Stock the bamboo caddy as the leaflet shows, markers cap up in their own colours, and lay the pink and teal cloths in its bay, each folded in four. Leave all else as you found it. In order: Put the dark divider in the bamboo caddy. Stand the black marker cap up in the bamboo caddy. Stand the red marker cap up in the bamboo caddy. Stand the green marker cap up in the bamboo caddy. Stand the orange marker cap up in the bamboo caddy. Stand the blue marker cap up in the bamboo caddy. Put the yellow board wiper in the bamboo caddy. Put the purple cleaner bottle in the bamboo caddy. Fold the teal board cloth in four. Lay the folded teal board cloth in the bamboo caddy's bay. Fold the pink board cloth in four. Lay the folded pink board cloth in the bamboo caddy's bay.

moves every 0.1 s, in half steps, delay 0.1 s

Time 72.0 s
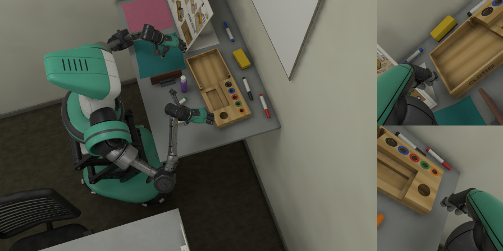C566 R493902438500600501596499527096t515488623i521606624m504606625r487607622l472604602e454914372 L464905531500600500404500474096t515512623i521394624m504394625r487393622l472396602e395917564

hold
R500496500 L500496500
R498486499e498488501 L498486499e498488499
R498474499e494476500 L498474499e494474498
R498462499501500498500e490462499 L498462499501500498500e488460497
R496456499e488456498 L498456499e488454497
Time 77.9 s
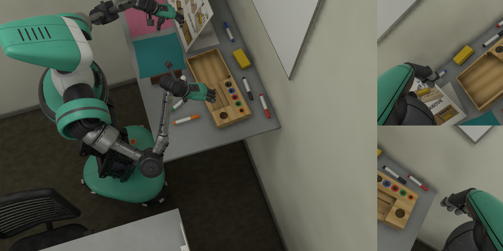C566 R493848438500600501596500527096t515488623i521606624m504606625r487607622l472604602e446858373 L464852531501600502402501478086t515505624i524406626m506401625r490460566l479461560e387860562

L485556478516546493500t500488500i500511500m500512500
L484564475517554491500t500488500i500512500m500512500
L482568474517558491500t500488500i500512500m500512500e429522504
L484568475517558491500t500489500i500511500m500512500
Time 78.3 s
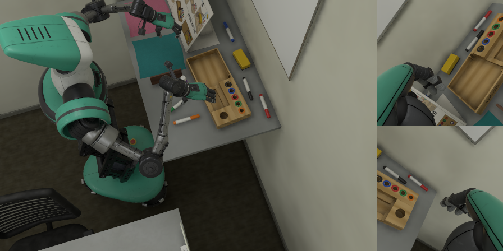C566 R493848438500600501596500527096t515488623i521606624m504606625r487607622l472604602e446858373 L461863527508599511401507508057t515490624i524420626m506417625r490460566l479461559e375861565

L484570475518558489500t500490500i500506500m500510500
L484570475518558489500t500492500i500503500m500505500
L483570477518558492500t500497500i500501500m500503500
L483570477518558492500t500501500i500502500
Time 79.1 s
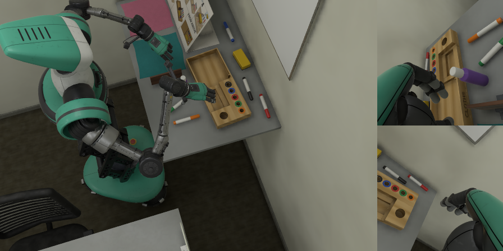C566 R493848438500600501596500527096t515488623i521606624m504606625r487607622l472604602e446858373 L456890517533592519439506579027t515475624i524433625m506432625r490460566l479461559e355860568

L486570481517552491500t500501500m500499500
L486568483514546492500
L489562487510534494500
L493554492506522497500
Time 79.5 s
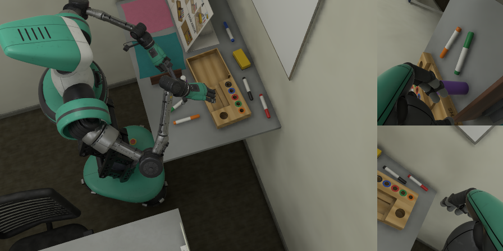C566 R493848438500600501596500527096t515488623i521606624m504606625r487607622l472604602e446858373 L454905513545588515471498596030t515476624i524431625m506431625r490459566l479461560e354860568

L496540495504512497500
L497526496
L500512500
hold
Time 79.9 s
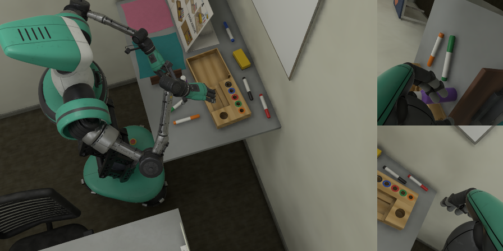C566 R493848438500600501596500527096t515488623i521606624m504606625r487607622l472604602e446858373 L453913512549586513482495598030t515476624i524431625m506431625r490459566l479461560e353862567

hold
hold
L497504498
L495510497501500503500
L495520497
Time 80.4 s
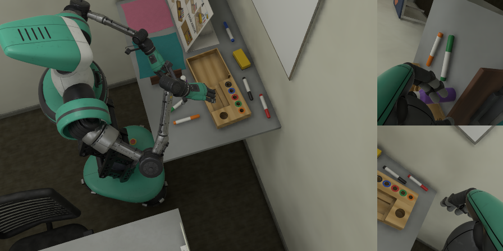C566 R493848438500600501596500527096t515488623i521606624m504606625r487607622l472604602e446858373 L453914512549586513481495598030t515476624i524431625m506431625r490459566l479461560e353862567

L497528498
L497534498500502500500
L498532499
L498524499
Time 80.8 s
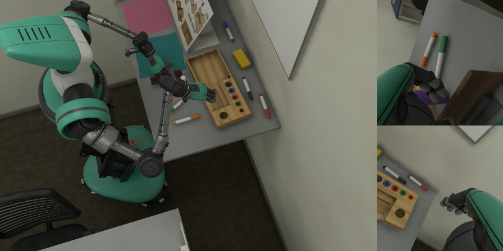C566 R493848438500600501596500527096t515488623i521606624m504606625r487607622l472604602e446858373 L452919512548587513482495598030t515476624i524431625m506431625r490459566l479461560e353864566

L500518500
hold
L500502500
hold
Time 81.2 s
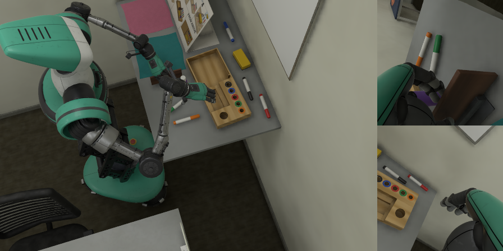C566 R493848438500600501596500527096t515488623i521606624m504606625r487607622l472604602e446858373 L452923512548587513482495598030t515476624i524431625m506431625r490459566l479461560e353865565

hold
Lt500497500i500503500m500503500
Lt500495500i500505500m500505500
Lt500495500i500505500
Lt500495500i500505500m500505500
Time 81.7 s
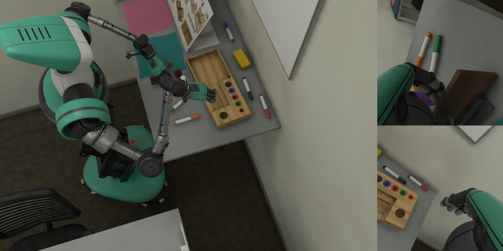C566 R493848438500600501596500527096t515488623i521606624m504606625r487607622l472604602e446858373 L452923512548587513482495598023t515473624i524434625m506434625r490459566l479461560e353865565

Lt500496500i500505500m500505500
Lt500496500i500505500m500505500
Lt500496500i500505500m500505500
Lt500496500i500505500m500505500
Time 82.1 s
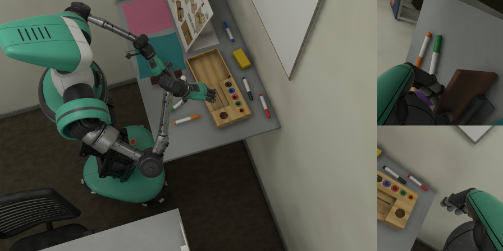C566 R493848438500600501596500527096t515488623i521606624m504606625r487607622l472604602e446858373 L452923512548587513482495598012t515468624i524440626m506440625r490459566l479461560e353865565

Lt500496500i500506500m500505500
Lt500495500i500506500m500505500
Lt499500500i500501500m500505500
Lt500493498i499505498m500502499l500500499
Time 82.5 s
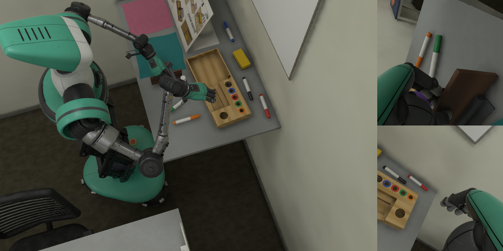C566 R493848438500600501596500527096t515488623i521606624m504606625r487607622l472604602e446858373 L452923512548587513482495598005t515465625i524445626m506445626r490459566l479461560e353865565

Lt502480492i497510495m500507495r500500498l500500498
Lt504468485i496515493m499512492r500500497l501500497
Lt504466483i496517492m499514491
Lt504468484r500500497l501499497
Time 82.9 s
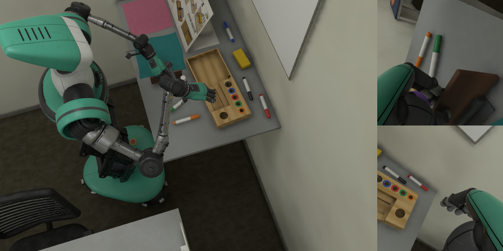C566 R493848438500600501596500527096t515488623i521606624m504606625r487607622l472604602e446858373 L452923512548587513482495598002t515463624i523446625m506446625r490459564l479461558e353865565

Lm500515492r500500497
Lm503514492l500500498
Li492515493r500500497l500500498
hold
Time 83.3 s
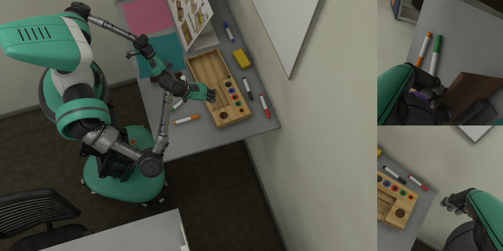C566 R493848438500600501596500527096t515488623i521606624m504606625r487607622l472604602e446858373 L452923512548587513482495598002t516463624i528447625m506446625r490460561l479460555e353865565

Li492516493r500499497l500499498
hold
hold
Li491516492r499499498l502503501
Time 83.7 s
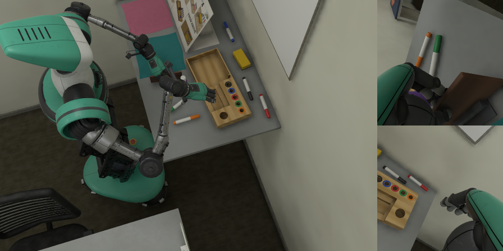C566 R493848438500600501596500527096t515488623i521606624m504606625r487607622l472604602e446858373 L452923512548587513482495598002t516463624i529448625m505446625r490459558l479459553e353865565

hold
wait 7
L500494500
L500488500
L500476500
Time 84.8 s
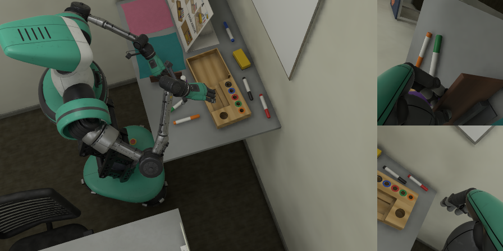C566 R493848438500600501596500527096t515488623i521606624m504606625r487607622l472604602e446858373 L452923512548587513482495598002t516464624i528448625m505446625r490458557l480462553e353865565

L502464501
L507454499501500498500
L517450498500502496500
L536450497499504493500
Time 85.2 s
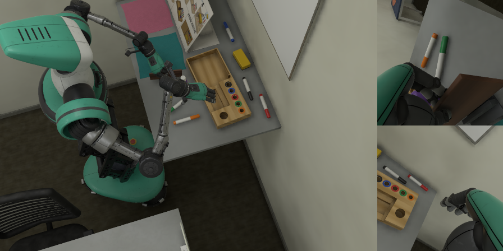C566 R493848438500600501596500527096t515488623i521606624m504606625r487607622l472604602e446858373 L452917512548587513482495598002t516464624i528448625m505446625r490458557l480462553e354863566

L557450497497506489500
L578454496496510486500
L592456494496512482500
L602458493495510481500
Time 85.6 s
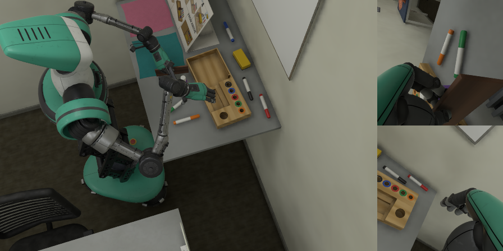C566 R493848438500600501596500527096t515488623i521606624m504606625r487607622l472604602e446858373 L463907511554583510486497599002t516464624i528448625m505446625r490458557l480462553e360865565

L606462491494506483500
L608472487494498490500
L609486485494490499500
L613502483493478508500
